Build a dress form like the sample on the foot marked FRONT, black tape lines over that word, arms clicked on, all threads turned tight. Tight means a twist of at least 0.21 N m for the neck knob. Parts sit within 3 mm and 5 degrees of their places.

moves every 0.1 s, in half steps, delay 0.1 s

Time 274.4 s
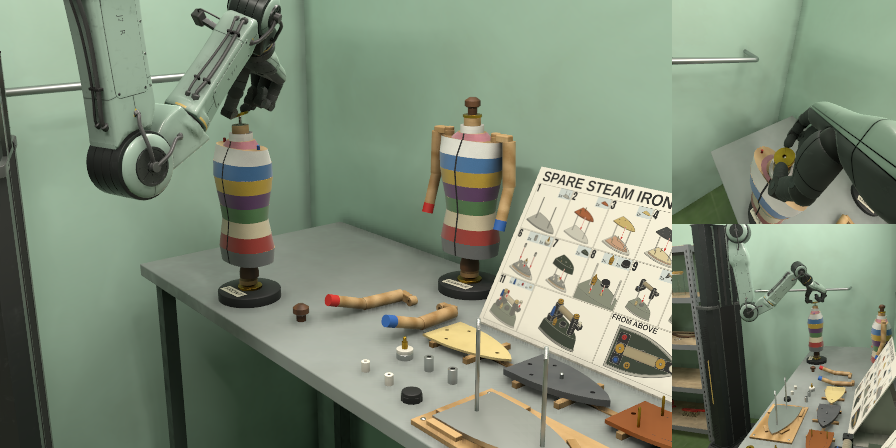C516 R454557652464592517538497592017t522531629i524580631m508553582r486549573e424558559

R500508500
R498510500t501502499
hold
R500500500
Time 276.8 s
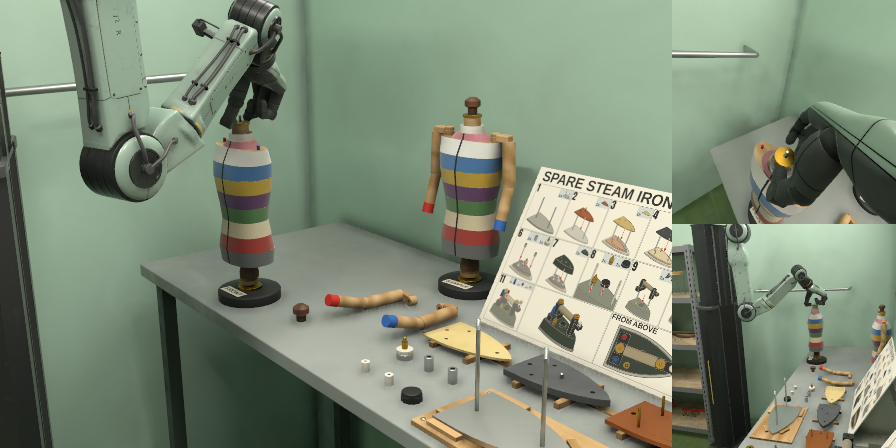C516 R454560652464592517538497592026t523525629i523587630m508553589r486548579e422558556

R502454499
R502466499500500498500
hold
R500500500
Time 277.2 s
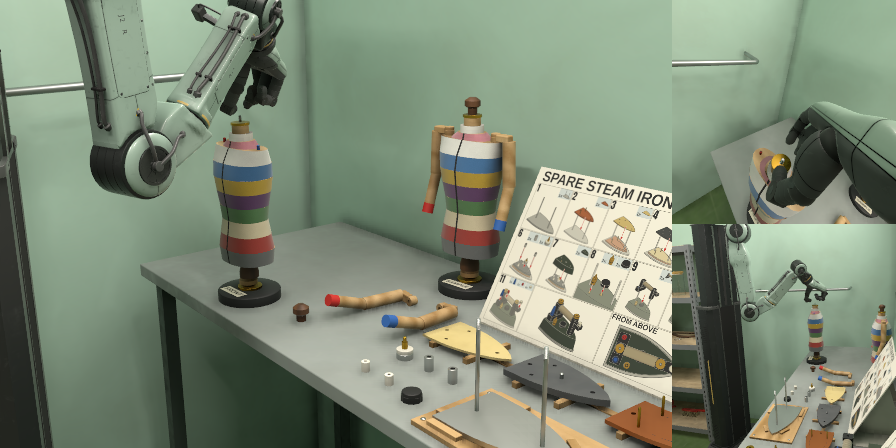C516 R455554651465592517537497593026t523525629i523587630m508553589r486548579e425558560

hold
hold
Rt500498504i499504506
Rt500489514i497515516
Rt500474519i497529518
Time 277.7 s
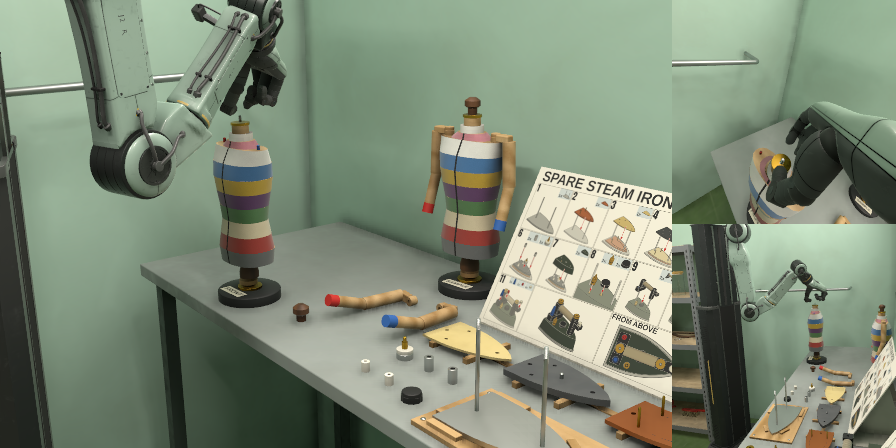C516 R455554651464592517537497593029t523524632i522590635m508553589r486548579e425558560

Rt498467513i499531510
Rt497474504i500519502
Ri501507499
hold
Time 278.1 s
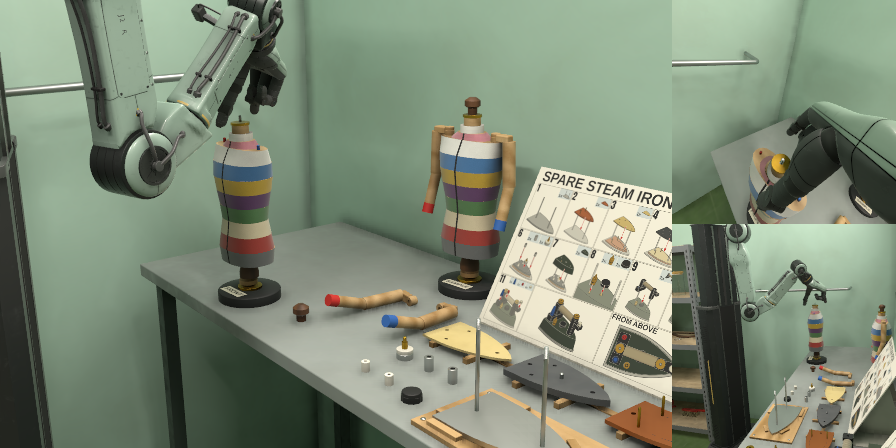C516 R455554651464592517537497593080t520489648i519624649m508553589r486548579e425558560

Ri500501500
R504502499500498500500t500501501i500494502
R528516488497488497500t500505501i500490502
R555534477496478493500t500508501i500488501
R570550466497470489500t500511501i500489500
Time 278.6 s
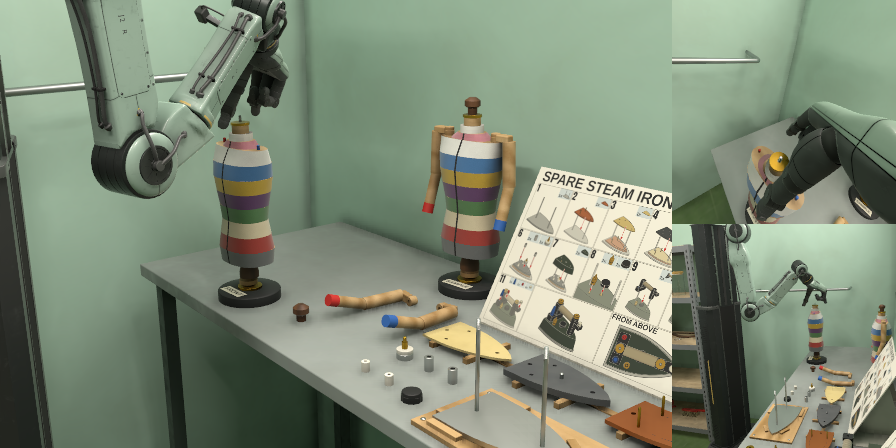C516 R459557649465593514531497595076t520490648i520616651m508553589r486548579e428558561

R574560461497468489500t500509500i500491499
R568566459497470489500t500507499i500491500
R558572459497470487500t499505499i499490500
R544580457499472485500t499508500i499489500
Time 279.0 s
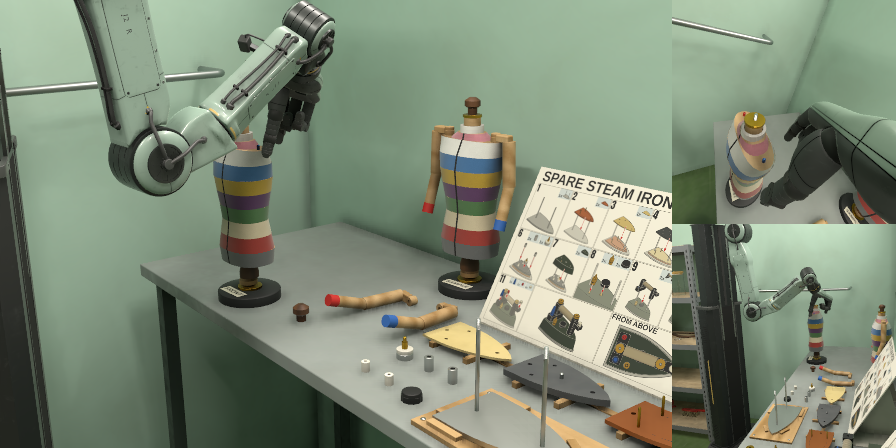C516 R476573639472596504505498600056t520502649i520602650m508553589r486548579e432557562

R531588456499474485500t500510500i500489500
R522592454498474483500t500511500i500489500
R516592452500474482500t500510500i500495500
R512592453500472482500t500510500i500496500
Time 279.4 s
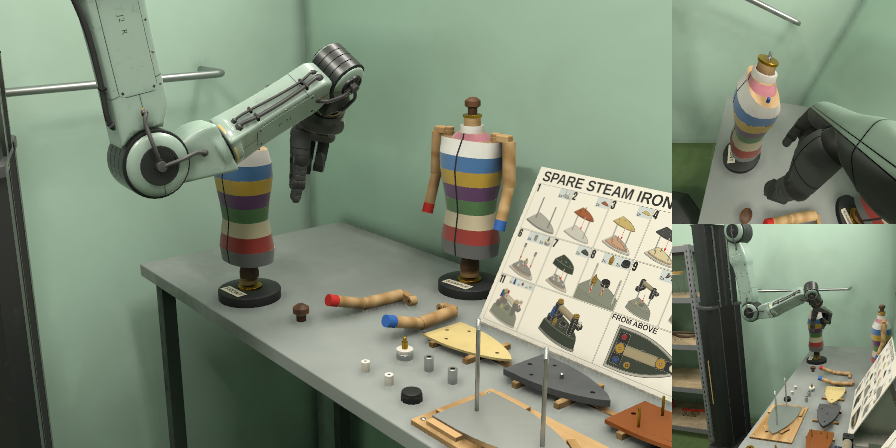C516 R482593628483598499484498599037t519515649i519589650m508553589r486548579e429558559

R507592454503470480500t500505500i500499500
R507592456502472482500t501508499i502488498m500500499r500500499
R507594456502474484500t500499500i500499500m500500501r500500501
R504588466503480486500t500502500m500500501
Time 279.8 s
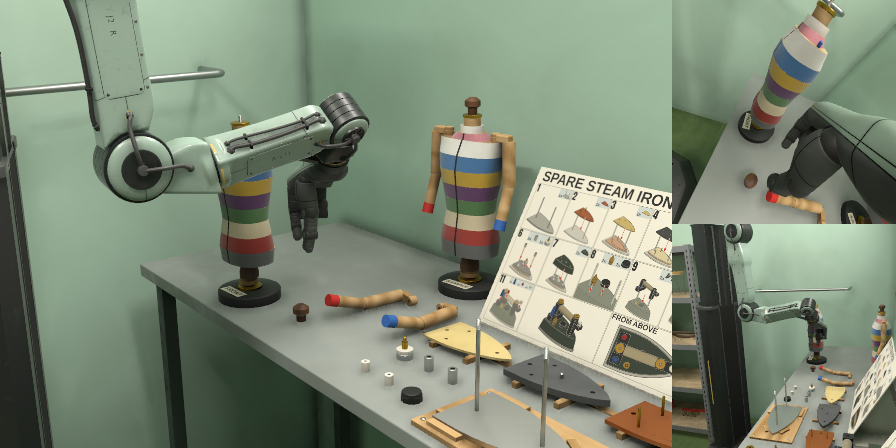C516 R484612620494600499466499594026t520522648i521583649m508553589r486548579e425558556

R502578476502488490500t500502500m500500501r500500501
R502562484501494494500
R502544492500496498500
R500522498
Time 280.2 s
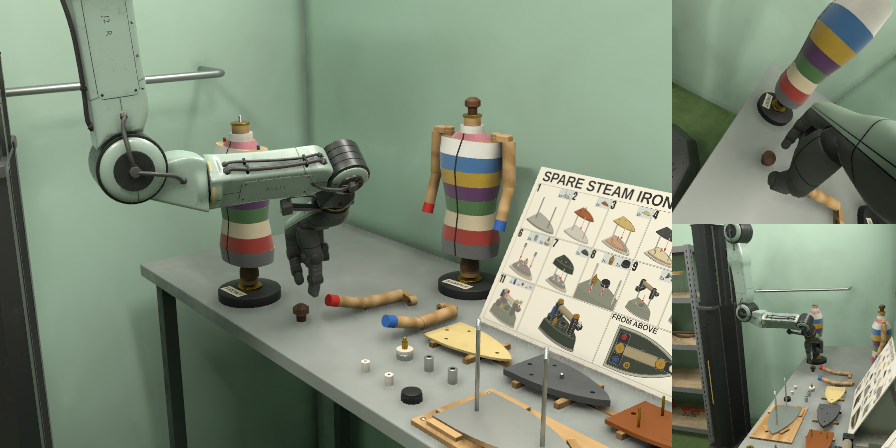C516 R484628615499600501457499590027t520524648i520587650m508553590r486548580e425558556

hold
hold
hold
hold
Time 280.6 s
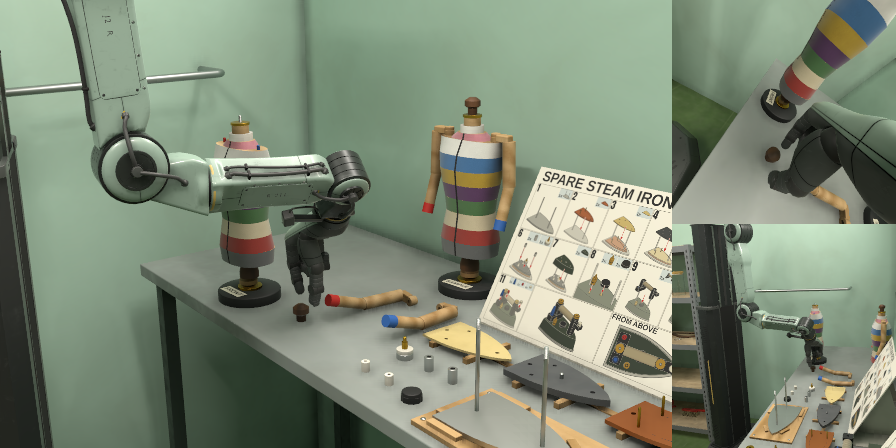C516 R484630615500600500457500590027t520524648i520587650m508553590r486548580e425558556

hold
hold
R494502509
R485506517
R485516517
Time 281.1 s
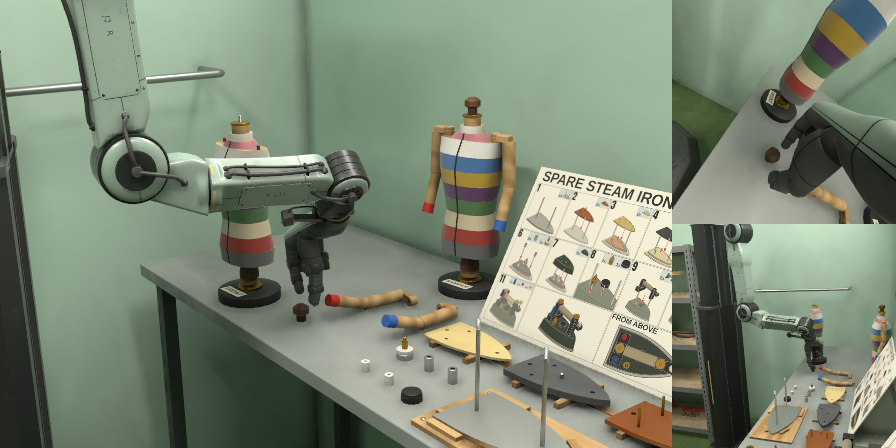C516 R483630616500600500457500590027t520524648i520587650m508553590r486548580e424558556

R490526514
R494530507500500498500
R498528501
R500522500
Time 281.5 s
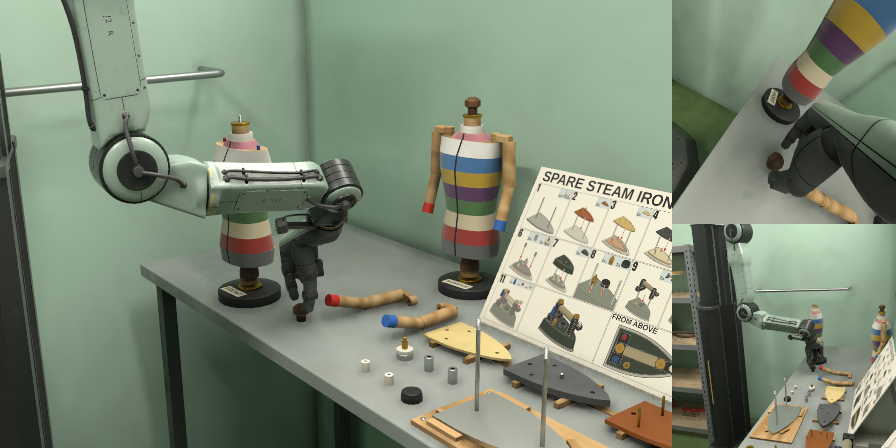C516 R481636618500600500457500590027t520524648i520587650m508553590r486548580e425558556

R500516500
hold
R500502500
Rt500502500i500498500
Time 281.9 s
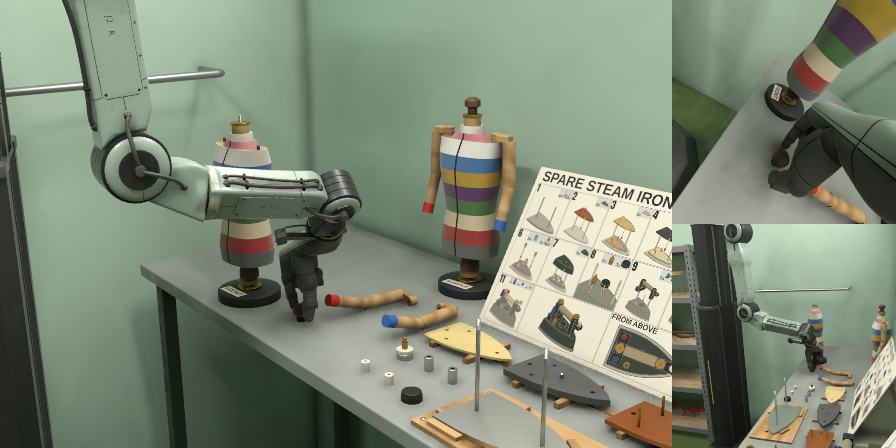C516 R481639618500600500457500590026t520525648i520587650m508553590r486548580e425558556

Rt500505500i500495500
Ri500495500
Rt499504500i500494500
Rt500503500i501494500
Rt500503500i501494500
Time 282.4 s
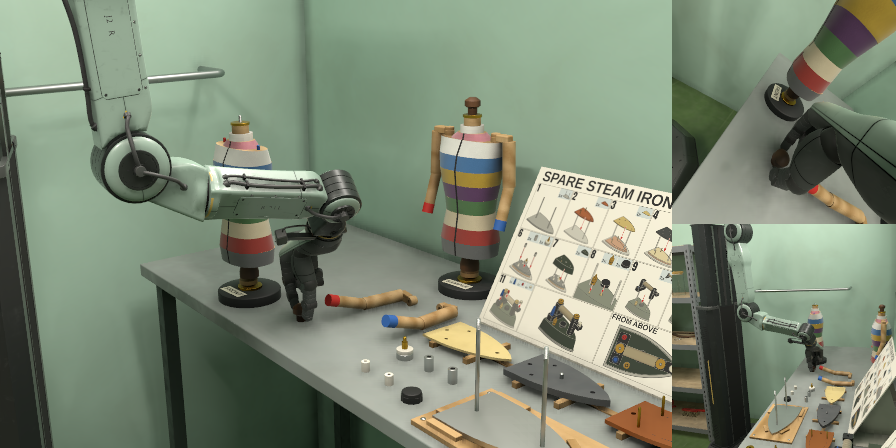C516 R481639618501600500457500590018t519530648i520581650m508553590r486548580e425558556

Rt500503500i500494500
Rt500504500i500494500
Rt500502500i500497499m500500499r500500499
Rt500506499i501494498m500500497r500500497
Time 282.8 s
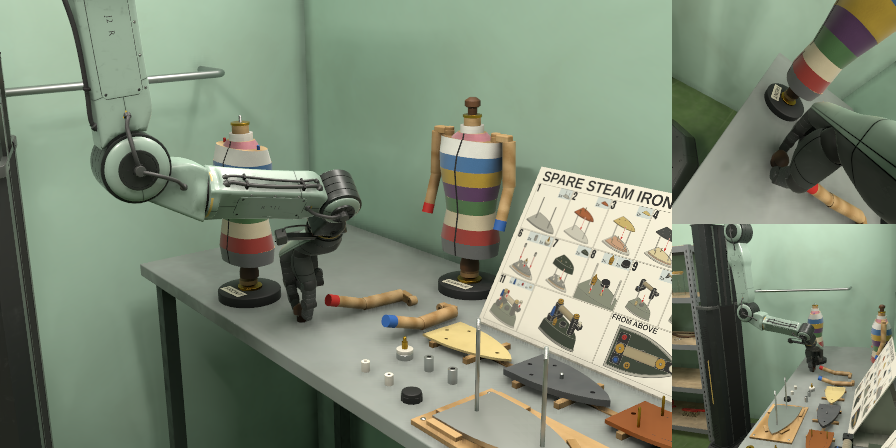C516 R481639618501600500457500590014t519531649i520577651m508553590r486548580e425558556

Rt501510498i502490497m500499496r500500496
Rm500500496
Rt501512497i501489497m500500496r500500496
Rm500500496
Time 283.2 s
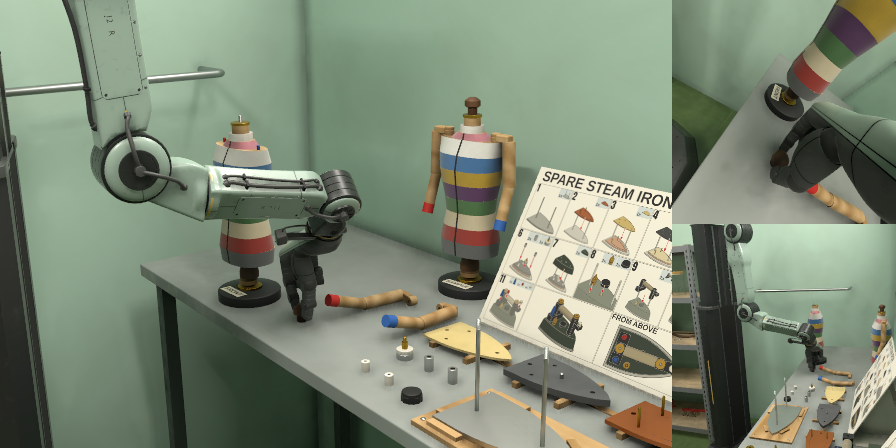C516 R481639618501600500457500590013t519532649i521576650m508553585r486548575e425558556

Rm500500496r500500497
Rt501511498m500500496r500501497
hold
R500494500m500500496r500501497
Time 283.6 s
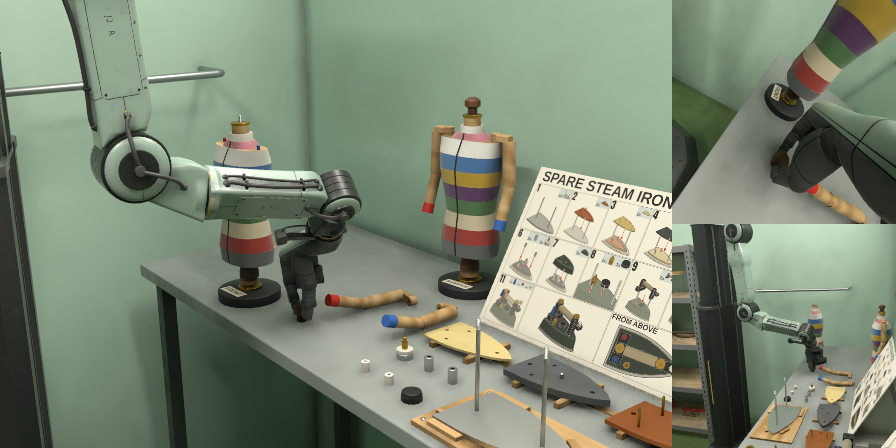C516 R481639618501600500457500590013t519532649i521576650m508553580r486549572e425558556

R500466500
R500438500m500501497r500501497
R500432500
R498444500
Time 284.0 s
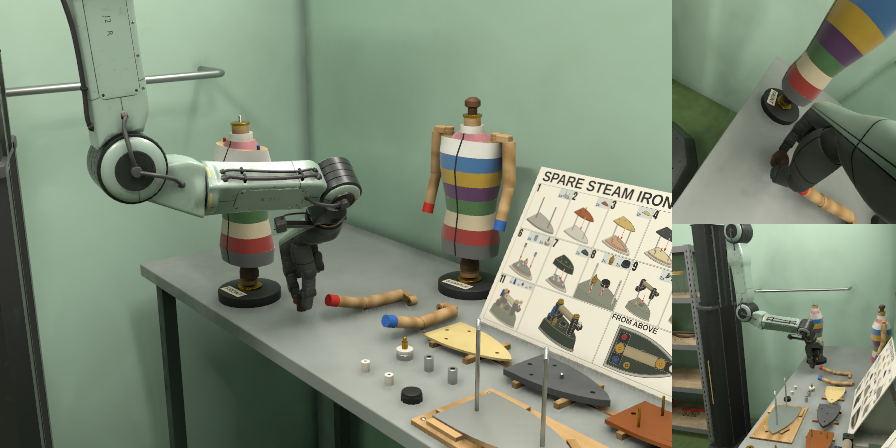C516 R482629618501600500457500590013t519532649i521576650m508553577r486550569e423558555

R498470500r500501499
R500492500
hold
hold
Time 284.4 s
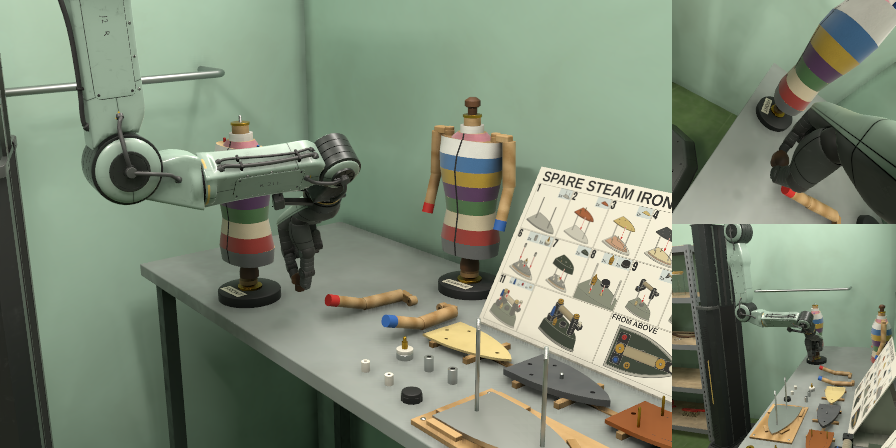C516 R481624618501600500457500590014t519532649i521576650m508554576r486551567e422558555

R500498500
R500488500e502490500
R500474500e500474500
R500464500e500462500
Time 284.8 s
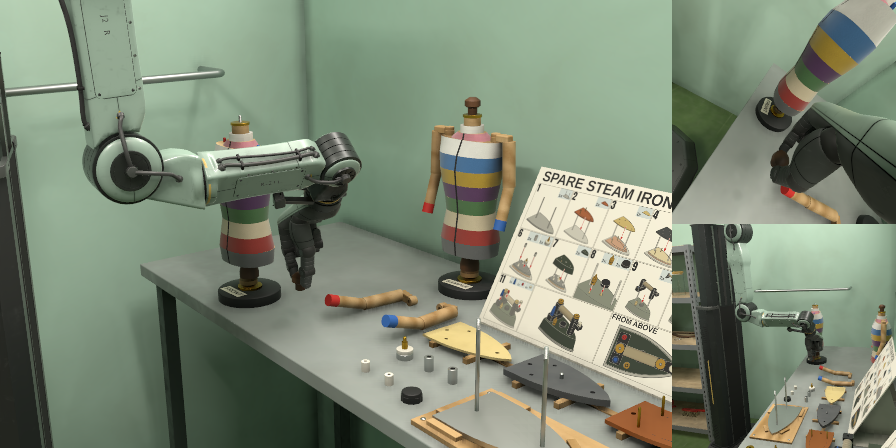C516 R481621618501600500457500590014t519532649i521576650m508554576r486551567e422556555

R500466500e500462500
R500476500e500474500
hold
hold
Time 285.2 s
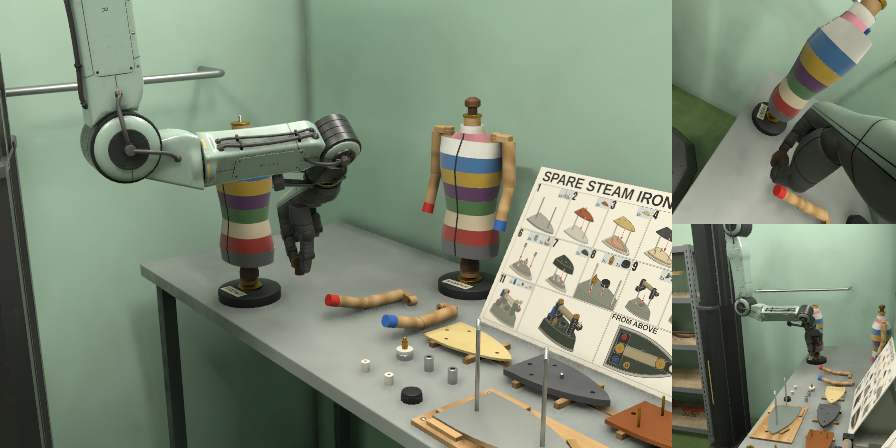C516 R481615618501600500457500590014t519532649i521576650m508554576r486551567e422550555

hold
hold
R502468509500508500500
R506434518500516500500
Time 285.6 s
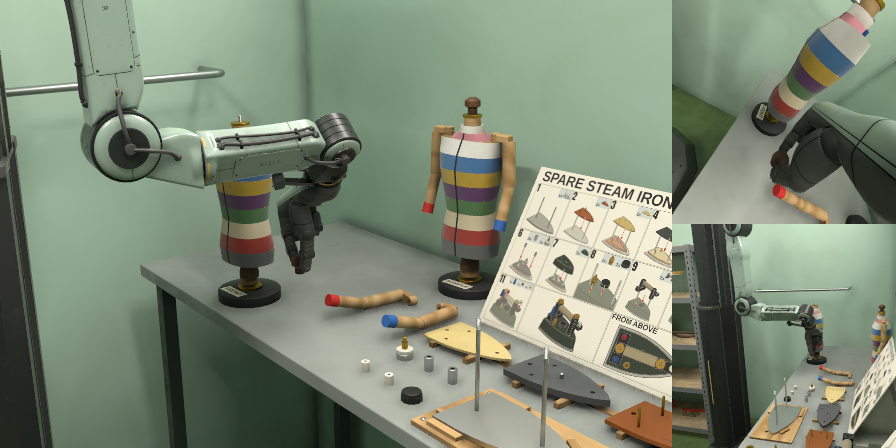C516 R482613619501600500459500591014t519532649i521576650m508554576r486551567e422550555

R508416527500520500500
R506410532500522502500
R507408537500522502500
R504408540500524500500
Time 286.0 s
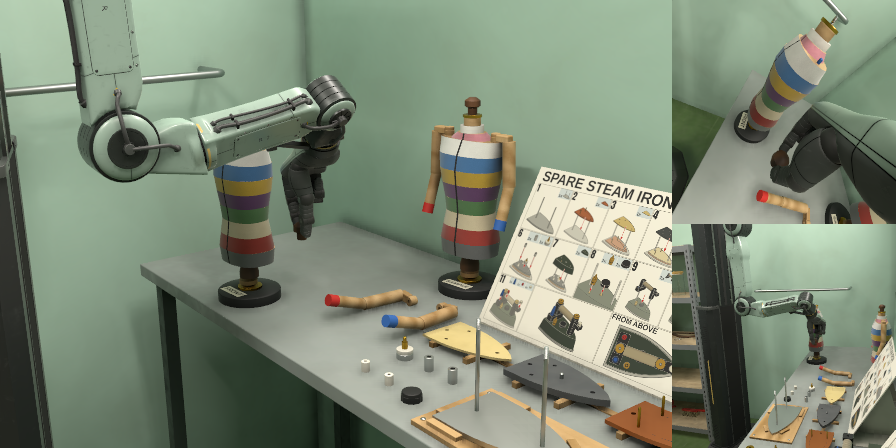C516 R483593626500600500474500597014t519532649i521576650m508554576r486551567e423550555

R500410543500524500500
R493412544500522502500
R487412544500518500500
R479414544502516500500
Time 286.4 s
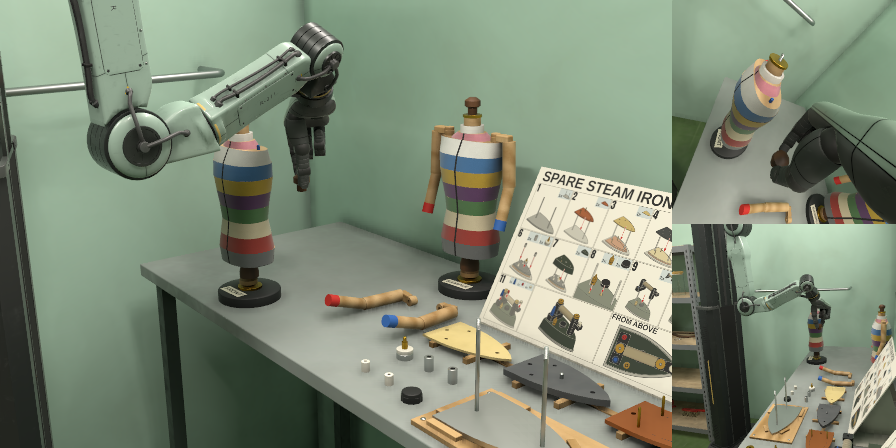C516 R483576634500600499490501599014t519532649i521576650m508554576r486551567e427550559

R464420545501512502500
R450428543500510502500
R440436543500512500500
R434444543502512500500
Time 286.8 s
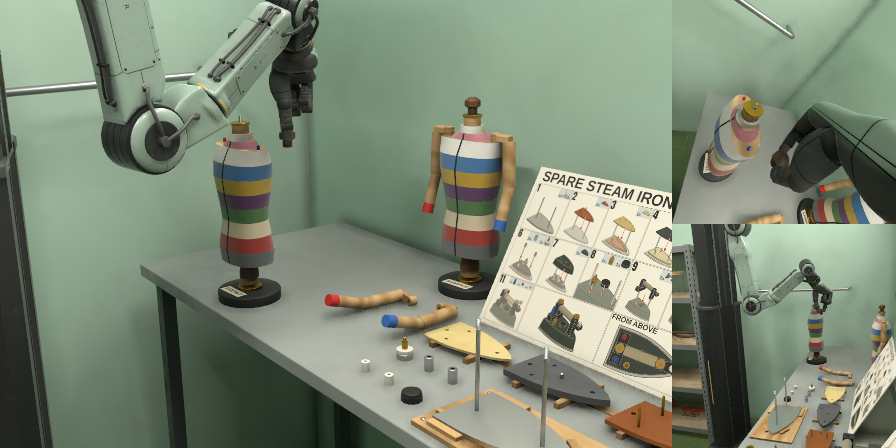C516 R472557646500600499501501600014t519532649i521576650m508554576r486551567e430549564

R435452539501512502500
R442460535501514502500
R456472528500512500500
R468480519500508500500
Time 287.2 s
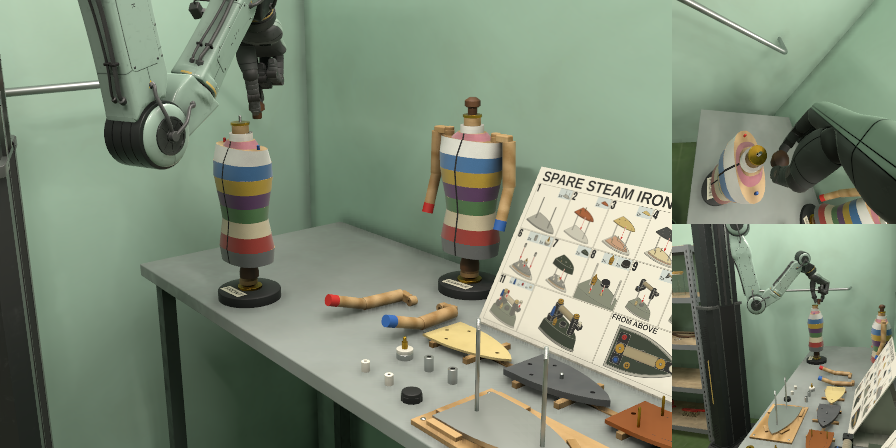C516 R460549653500600500510500599014t519532649i521576650m508554576r486551567e429549569

R483488510
hold
hold
hold
